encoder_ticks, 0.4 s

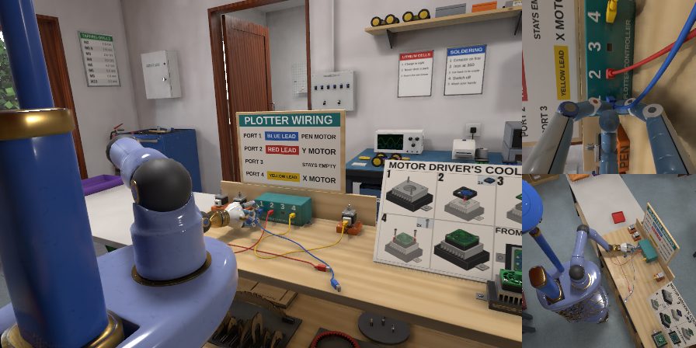R joints -67 80 -37 106 -113 49 43, 623 147 50, 95 -28 -14, 1 47 -88, 10, tips 0 -4 137, 7 13 143, 18 -10 95. Torso joints 579. Base. Camera -372 -489 485, 83 51 -24, 51 -86 -6
1287,2962,1629,3255,766,2601,2542,10,0,-4,137,7,13,143,18,-10,95,579,0,0,2048

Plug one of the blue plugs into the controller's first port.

1310,2971,1622,3213,762,2586,2522,0,0,-4,139,-2,-1,134,18,-10,95,579,0,0,2048
